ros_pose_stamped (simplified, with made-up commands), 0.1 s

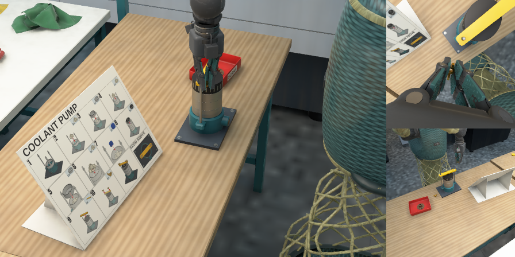R 512 63 259, 1 0 -100, -81 -58 0, 12. Camera 122 1357 1131, 25 -75 -61, -95 -31 0
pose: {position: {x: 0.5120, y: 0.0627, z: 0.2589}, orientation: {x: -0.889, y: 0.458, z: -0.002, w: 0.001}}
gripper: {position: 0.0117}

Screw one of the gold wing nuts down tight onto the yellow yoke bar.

pose: {position: {x: 0.5326, y: 0.0228, z: 0.2587}, orientation: {x: -0.913, y: 0.407, z: -0.005, w: -0.001}}
gripper: {position: 0.0000}
